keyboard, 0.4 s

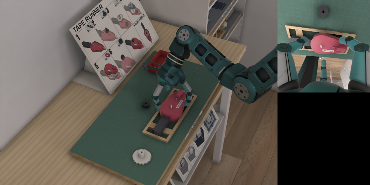R 78 1004 1042, 0 100 0, 78 0 62, 97, tips 0 -57 152, 49 28 152, -49 28 152. Camera 1098, -2 68 73, 100 3 0

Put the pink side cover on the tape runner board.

> f8
